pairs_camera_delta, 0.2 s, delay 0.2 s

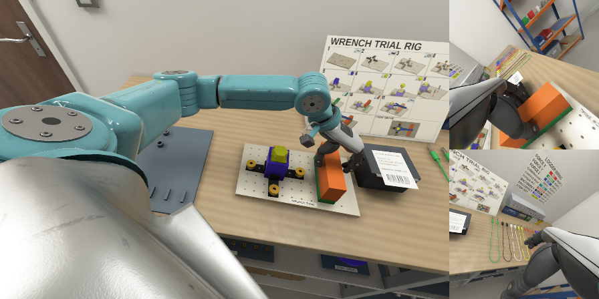R 549 96 146, 0 64 77, 76 -49 41, 96, tips 15 -12 123, 21 106 124, 4 106 125. L 283 40 533, 4 66 75, -98 -12 16, 50, tips 15 -14 125, 24 -80 126, 6 -79 126. Base. Head 50 50. Camera 518, 0 -65 -76

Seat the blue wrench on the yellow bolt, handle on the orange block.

R: thumb thumb_x=+0 thumb_y=+0 thumb_z=+0 middle middle_x=+0 middle_y=+0 middle_z=+0 | L: position x=-19 y=-43 z=-29 rotation rx=-0.2 ry=-0.7 rz=-0.8 grip=+1 thumb thumb_x=+0 thumb_y=+0 thumb_z=+0 index index_x=+0 index_y=+0 index_z=+0 middle middle_x=+0 middle_y=+0 middle_z=+0 | base forward=+0 left=+0 turn_left=+0.0 | head pan=-0.1 tilt=+0.0
